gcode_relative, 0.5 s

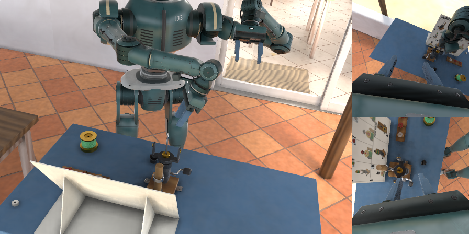R 517 7 267, -5 -40 -92, -100 8 1, 44. L 398 267 435, 69 -18 -70, -25 -97 -1, 68. Base. Camera 1524 -261 970, -81 20 -56, 19 98 9

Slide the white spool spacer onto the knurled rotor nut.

T1 G91 G1 X1.3 Y-48.9 Z-6.3 A-1.1 B-0.2 C6.8 S44.0
